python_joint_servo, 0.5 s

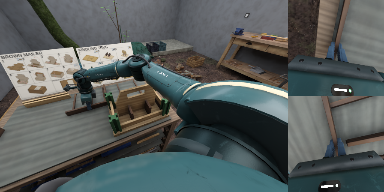R joints 88 14 -106 55 -76 65 -32, 604 -70 37, 7 20 -98, 94 -34 0, 11. L joints 79 53 -88 69 -93 69 -3, 579 386 39, 19 -6 -98, -33 -94 0, 11. Torso joints 415. Base. Head -43 43. Camera 90 -56 488, 54 -49 -68, -68 -74 0
right.servo_j([1.532, 0.243, -1.845, 0.962, -1.322, 1.138, -0.560])
right.gripper.move(0.011)
left.servo_j([1.378, 0.922, -1.544, 1.204, -1.626, 1.209, -0.053])
left.gripper.move(0.011)
torso.move(0.415)
base.move(0.000, 0.000, 0.000)
head.move(-0.742, 0.750)

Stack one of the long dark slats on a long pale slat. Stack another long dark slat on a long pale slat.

right.servo_j([1.606, 0.264, -1.820, 1.002, -1.301, 1.208, -0.538])
right.gripper.move(0.000)
left.servo_j([1.452, 0.945, -1.519, 1.242, -1.616, 1.305, -0.040])
left.gripper.move(0.000)
